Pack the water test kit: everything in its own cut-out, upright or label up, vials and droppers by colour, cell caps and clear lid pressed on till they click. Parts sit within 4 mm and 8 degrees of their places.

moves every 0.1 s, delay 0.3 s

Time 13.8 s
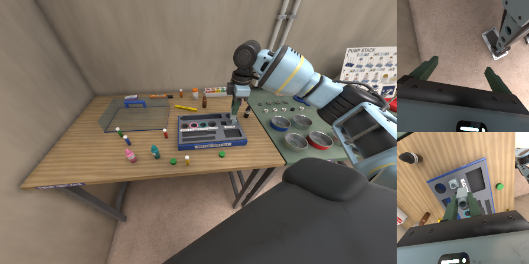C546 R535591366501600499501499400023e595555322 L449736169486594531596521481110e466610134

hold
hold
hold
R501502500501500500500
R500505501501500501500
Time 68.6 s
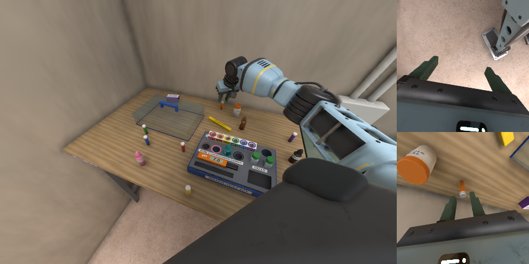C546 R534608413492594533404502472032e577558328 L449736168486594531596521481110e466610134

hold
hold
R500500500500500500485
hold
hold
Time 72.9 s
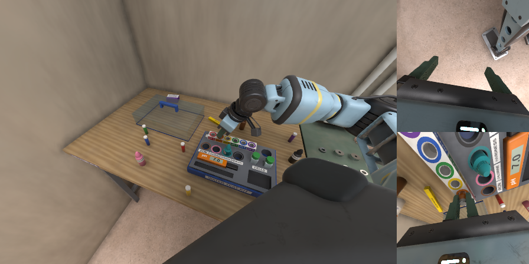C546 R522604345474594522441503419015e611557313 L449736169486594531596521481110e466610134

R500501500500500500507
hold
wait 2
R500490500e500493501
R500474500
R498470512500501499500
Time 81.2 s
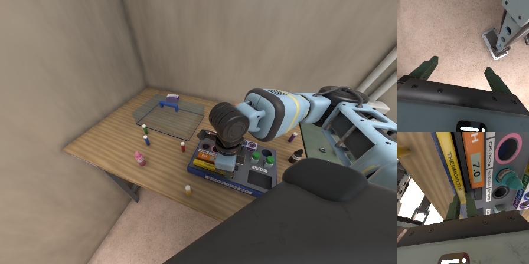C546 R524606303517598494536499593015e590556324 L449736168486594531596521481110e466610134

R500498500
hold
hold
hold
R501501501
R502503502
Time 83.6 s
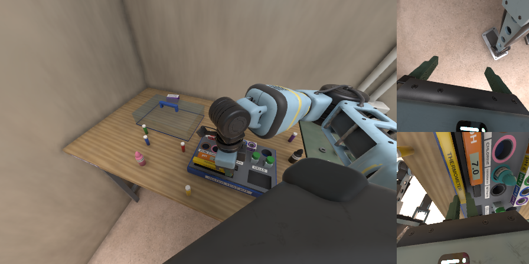C546 R524604303517598494536499593015e590555324 L449736168486594531596521481110e466609134

R501503501501500499500
R501508501
R501511500
R501513500
R500512500
R500507500
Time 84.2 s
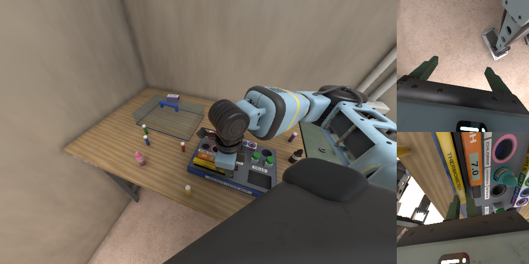C546 R525606303518598495536498593015e590556324 L449736168486594531596521481110e466610134

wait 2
R499498500
R498492499e498493502
R499488499
R500489499
R500493500
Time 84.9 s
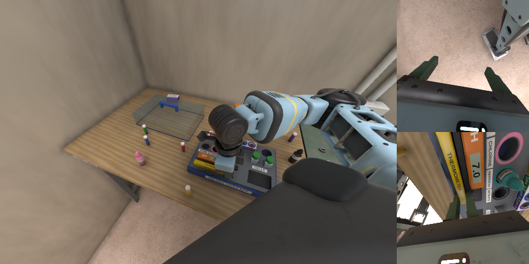C546 R525608304518598495536498593015e590558324 L449736168486594531596521481110e466610134

R500496500
hold
R500499500
hold
hold
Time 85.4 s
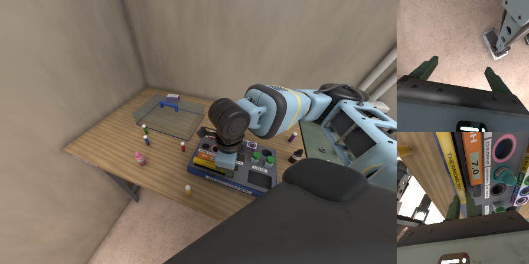C546 R524604303518598495536498593015e590555325 L449736168486594531596521481110e466609134

R501503501
R502507501
R502508501
R501507501
R500505501
R500504500
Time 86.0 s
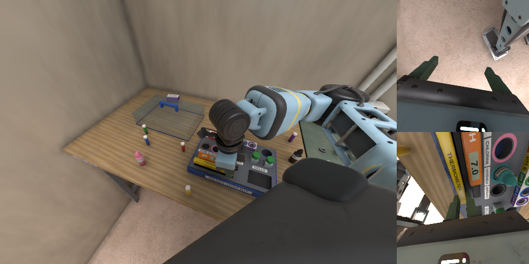C546 R525605303518598495536498593015e590555324 L449736168486594531596521481110e466609134

hold
hold
hold
R500502500
R500504500
R500505500
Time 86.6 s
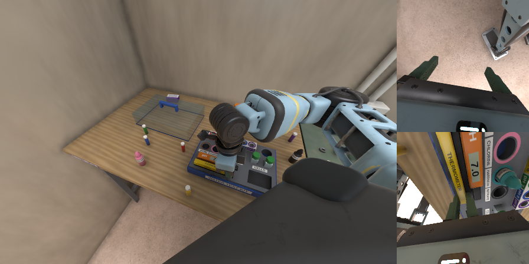C546 R525607304518598495536498593015e591557324 L449736168486594531596521481110e466609134

R500504500
R500503500
hold
hold
R500500500500500500510
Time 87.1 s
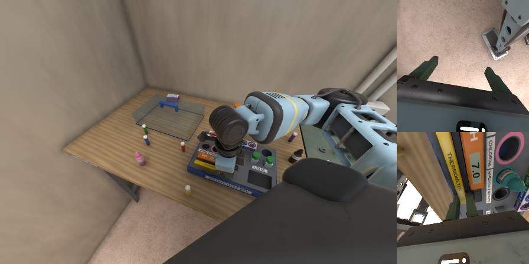C546 R525609304518598495536498593015e591557324 L449736168486594531596521481110e466609134

R500500500500500500507
hold
hold
R499497500
R498484499
R493471497500498501500
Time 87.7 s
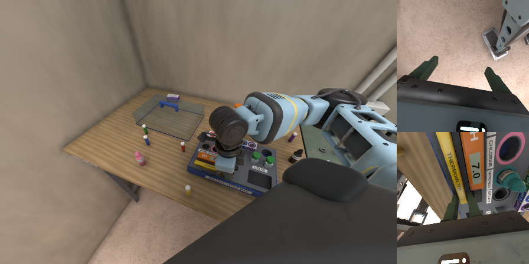C546 R525610304518598495536498593022e591558324 L449736168486594531596521481110e466609134

R477472491501493503500
R461481485501487506510e459491512
R454490483501484507500
R454497483500483508500
R454504483500484508500
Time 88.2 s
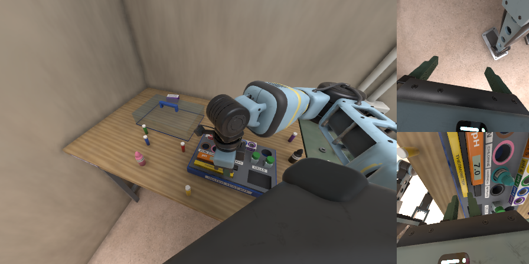C546 R520600302516599497532498595022e585554326 L448736168486594531596521481110e465609134

R455509483500485508500
R468515488500490506500
R483517493499495503500
R495512498
R499505500
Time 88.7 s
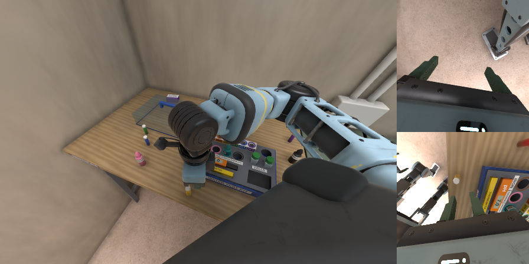C546 R496600293503600500503499600032e561556330 L449736169486594531596521481110e466610134

hold
hold
R499505501501500500500
R497511502502500500500
R497515502
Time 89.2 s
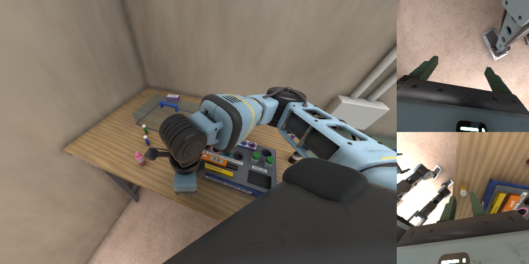C546 R491605291501600500498500600032e558559329 L449736169486594531596521481110e466610134

R499516501500500500496
R501514500e502504499
R500510500
hold
R500501500
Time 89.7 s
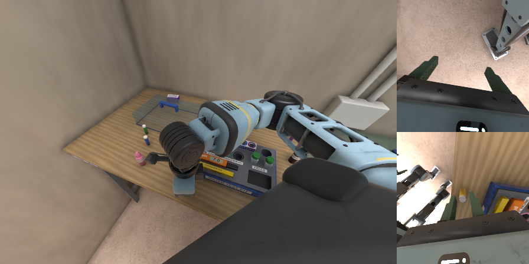C546 R490611292501600501498499600028e558562329 L449736168486594531596521481110e466610134

R500500500500500500485
hold
hold
hold
R500500500500500500497
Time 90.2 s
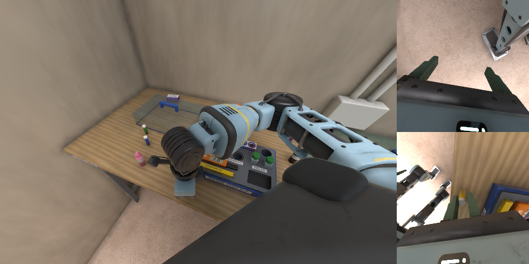C546 R490613292501600501498499600016e558563329 L449736168486594531596521481110e466610134

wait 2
R501484501500501500500
R504468505500503500500
R512461516500508500500
R521464527500514500500
R529473536500520500500
R532483541500524500500
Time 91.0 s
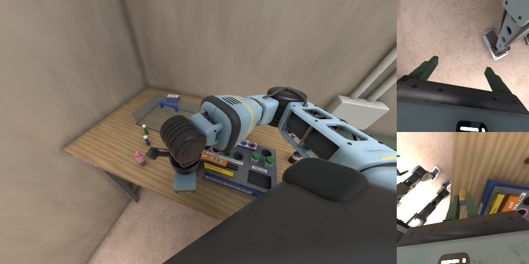C546 R492604293500600501501499600015e559559329 L449736169486594531596521481110e466610134

R533491544500526500500
R534495545501527500500
R535499546501527500500e544494487
R535500545501525501500
R534500544500522501500
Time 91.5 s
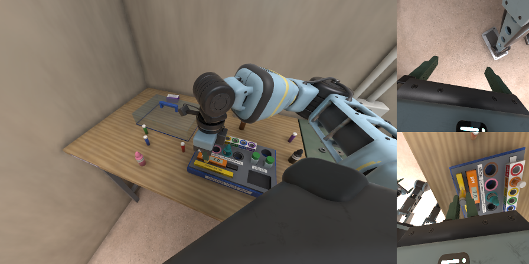C546 R508593314500600501541499591015e580552328 L449736169486594531596521481110e466610134

R532501542500519500500
R525504533501514499500
R516505523501508499500
R508503511
R502501503500501500500
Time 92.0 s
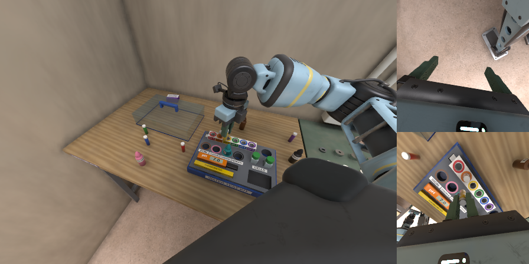C546 R526593337500600501575499566015e600551320 L449736168486594531596521481110e466610134

R500500500
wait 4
R499500499
hold
hold
hold
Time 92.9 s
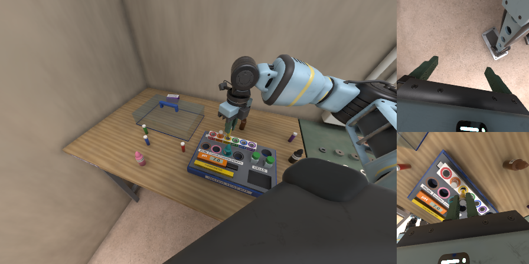C546 R529595341500600502578499562015e603551319 L449736168486594531596521481110e466610134

R501501500
R502503500500500499500
R502504500
R500505500
R500508501
R500511500
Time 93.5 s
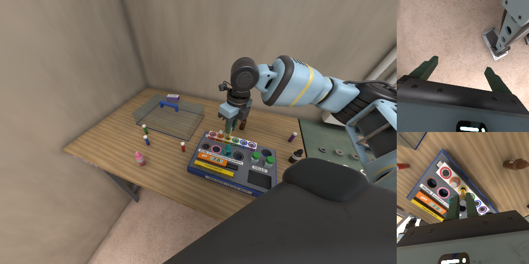C546 R530595341501600502578498562015e603551319 L449736168486594531596521481110e466610134

R500515500
R500517500
R500514501
R500508500
hold
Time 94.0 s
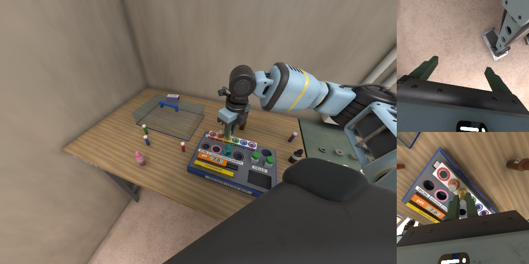C546 R530601341501600501578498562015e603553318 L449736168486594531596521481110e466610134

R500501500
hold
hold
R500500500500500500507
hold
hold
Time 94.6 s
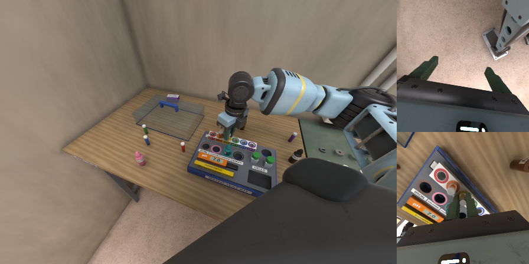C546 R530604341501600502578498562015e603555318 L449736168486594531596521481110e466610134

hold
R500497500
R502484500e501491500
R507471500500502500500
R524471502500507500500
R542479505500512500510
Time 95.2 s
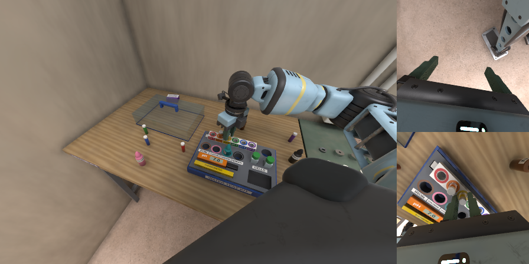C546 R530603341501600501578498562022e603554318 L449736168486594531596521481110e466610134

R553488506500516500500
R553493506499518500500
R551497506499519500500
R548498506500519500500
R547499505500519500500
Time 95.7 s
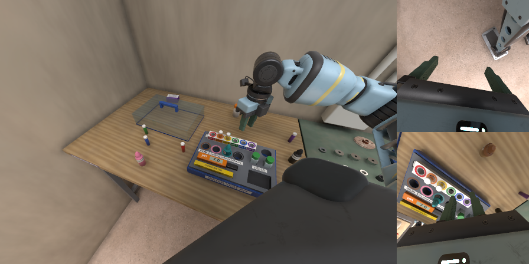C546 R548592343501600502589498546032e614549311 L449736169486594531596521481110e466610134

R546500505500519500500
R546501506500519500500
R547501506500519500500
R550503506500518500500
R551507507500518501500e514498476
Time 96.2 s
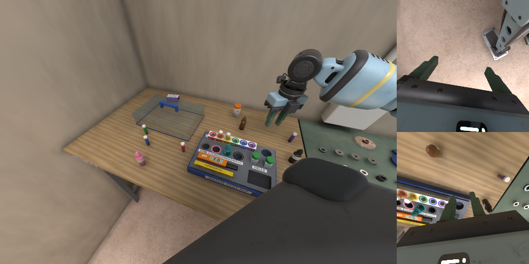C546 R574591346501600501599499512032e629546295 L449736169486594531596521481110e466610134

R549516506500516500500
R543523506500513500500
R527526503500507500500
R511524502
R501515501
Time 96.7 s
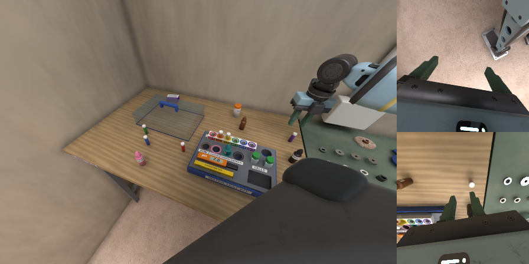C546 R600596349500600500598500480032e637544281 L449736169486594531596521481110e466610134

R499505500
hold
hold
R500506499500501499500
R500512498
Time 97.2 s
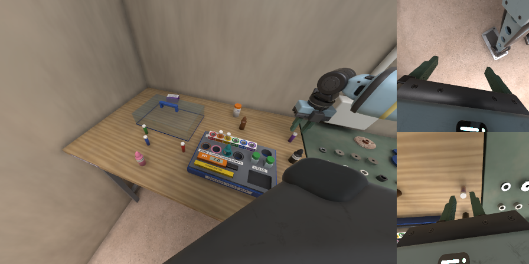C546 R605604349500600500597500476032e638544279 L449736168486594531596521481110e466610134

R499517498
R500517499500500500496
R500514500
R500510500
hold
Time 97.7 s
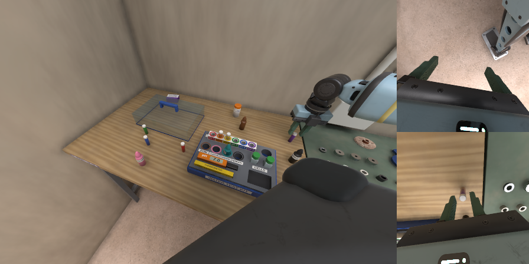C546 R605610349501600500597499476031e638544279 L449736168486594531596521481110e466610134

hold
R500500500
R500500500500500500484
hold
hold
hold
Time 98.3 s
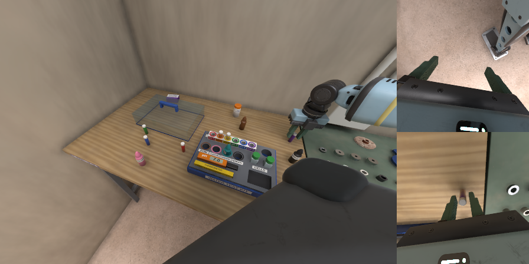C546 R605613349501600500597499476028e637544280 L449736168486594531596521481110e466610134

hold
hold
R496486499500499500500
R490473497500497500500
R477469493500493500500
R465472488500488500500
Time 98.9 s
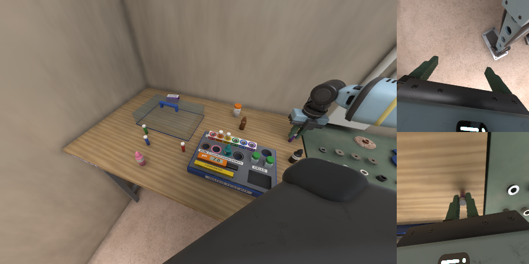C546 R605613349501600500597499476015e637544280 L449736168486594531596521481110e466610134

R458478486500484500500
R457484486500483500500
R457489486500482500500
R457492486500482500500
R456493486500482500500
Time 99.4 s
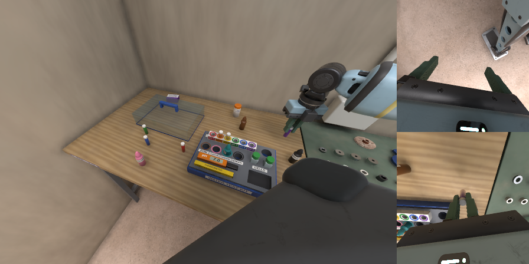C546 R589598344501600501600499495015e637543281 L449736168486594531596521481110e466610134

R456493486499483500500
R455495486499484500500
R456497486500486501500e480505528
R466502489500490501500e482502522
R478506493500495500500e489501514
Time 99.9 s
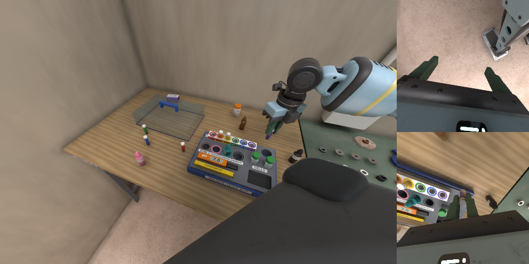C546 R565594336501600501596499528015e631546293 L449736168486594531596521481110e466610134

R490505497500498500500
R497502499
hold
hold
hold
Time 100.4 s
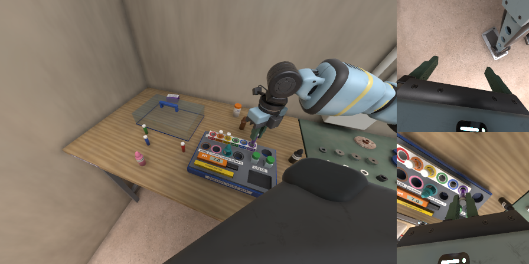C546 R552595332501600501592499540015e623548302 L449736168486594531596521481110e466609134

hold
R500503500
R500506500
R501509500
R501512500
R500515500
R500516500
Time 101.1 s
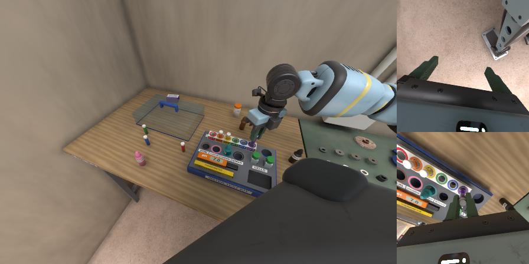C546 R552597332501600501592499540015e623548302 L449736168486594531596521481110e466609134

R500513500
R500508500
R500504500
hold
hold
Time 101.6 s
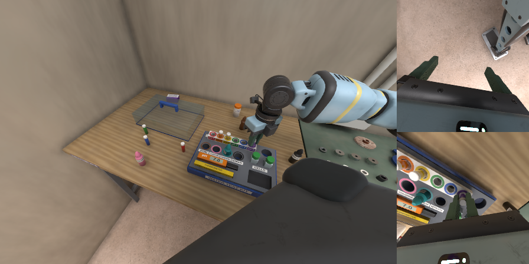C546 R552604332501600501592499540015e623549302 L449736168486594531596521481110e466609134

R500500500500500500507
hold
hold
hold
R500492500
R500476501
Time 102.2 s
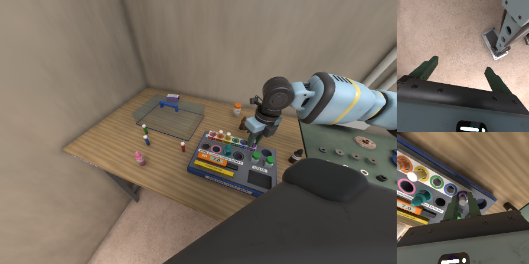C546 R552605332501600501592499540022e623549302 L449736168486594531596521481110e466609134

R500472514500504500500
R501481536500510500500
R502492551499514500520
R502498555499517500500
R502500554500518500500
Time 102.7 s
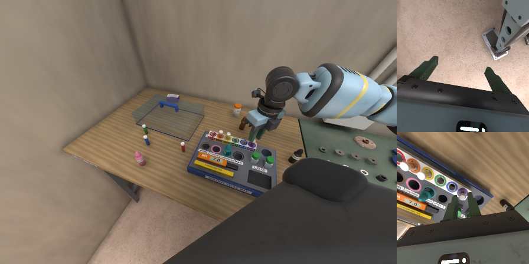C546 R552597335500600502593499538022e623548303 L449736169486594531596521481110e466609134

R503500554501517500500e477500519
R503504545501513500500e480500515
R502511529501507500500e486503510
R501514514500503500500e493503505
hold
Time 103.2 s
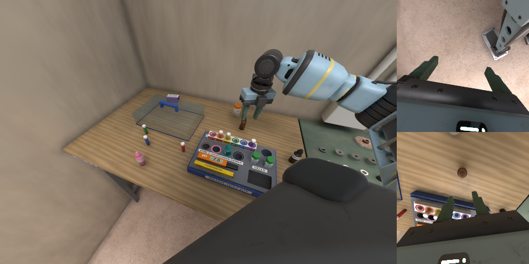C546 R554595362500600500600500509042e612550313 L449736168486594531596521481110e466610134

hold
R500500500501500500500
hold
hold
R500509500
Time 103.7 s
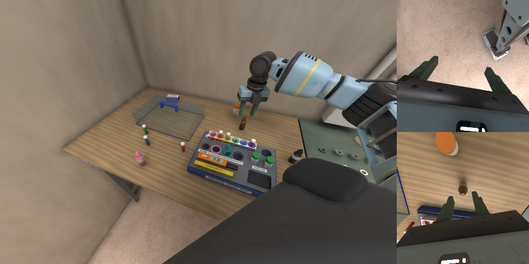C546 R554599370500600500600500502042e608551315 L449736169486594531596521481110e466610134

R500518501500500499500
R500525501
R500526500500500500496
R501522500
R501515500
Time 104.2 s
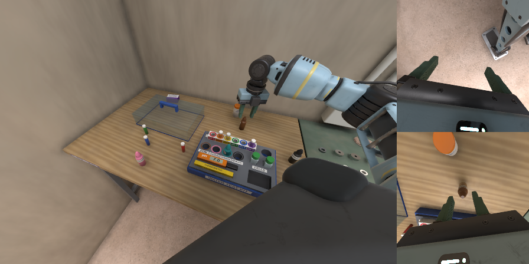C546 R554603371501600500600499502042e608552315 L449736169486594531596521481110e466610134

R500508500
hold
hold
R500499500500500500485
hold
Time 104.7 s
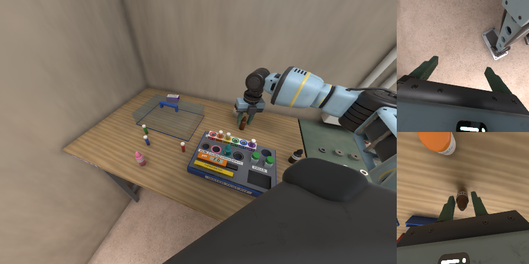C546 R554613371501600500600499502038e608555315 L449736169486594531596521481110e466610134

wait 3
R500500500500500500496
hold
hold
R499484499
R496467497500498500500
R487456491500495500500
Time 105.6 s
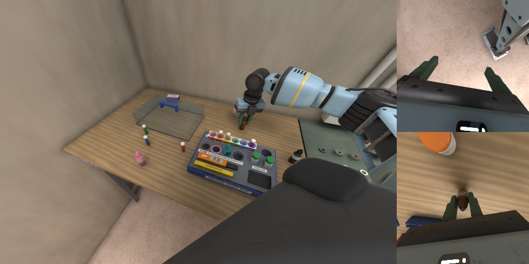C546 R554613371501600500600499502026e608555315 L449736168486594531596521481110e466610134

R478456483500492500500
R469461476500488500500e492487506
R464469471500485500500
R460475468499483499500
R458481467499482500500
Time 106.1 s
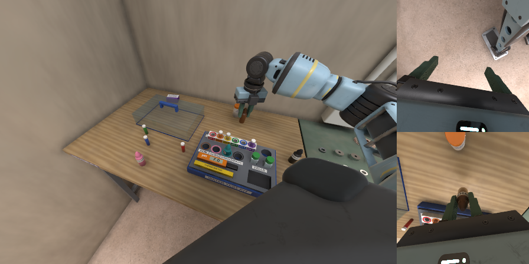C546 R549596367501600501600499509026e607551316 L449736169486594531596521481110e466610134

R456485466500482500500
R456490466500482500500e472495513
R456499466499483500500e469497513
R458510468499484500500e471503511
R467526474499487500500
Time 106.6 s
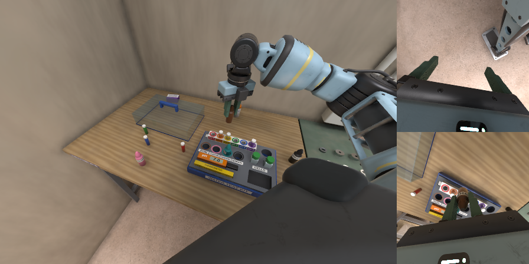C546 R528583350501600501592499539026e597547322 L449736168486594531596521481110e466609134

R477537482500491501500
R488538490500495501500
R496529497
R500516500
hold
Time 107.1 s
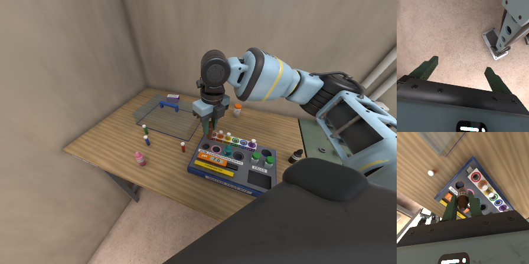C546 R508592335501600501579499561026e584551327 L449736168486594531596521481110e466610134

R500500500
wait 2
R499501500
R499503501
R499507501
R500511500
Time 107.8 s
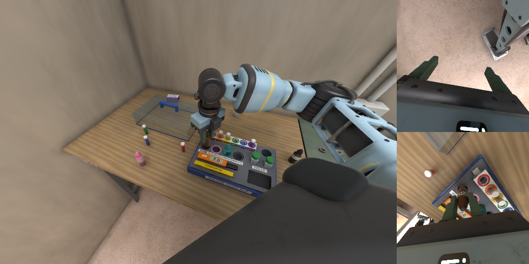C546 R507600334500600501578499563026e584554327 L449736169486594531596521481110e466610134

R500517500
R500520500
R500516500
R500509500
R500504500
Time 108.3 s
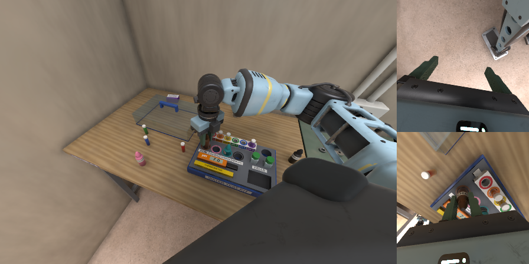C546 R507605335501600501578499563026e583557326 L449736169486594531596521481110e466610134

hold
hold
R500500500500500500510
R500500500500500500507
hold
hold
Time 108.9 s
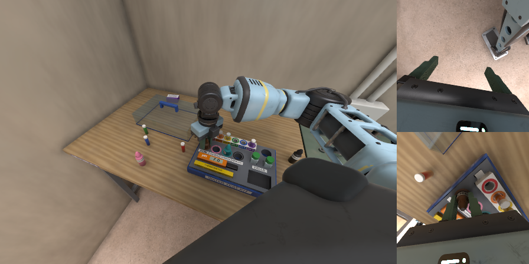C546 R507610335500600501578499563026e584559326 L449736169486594531596521481110e466610134

R500491500e500492501
R500475500
R495461499
R487456496
R474463493500499500500
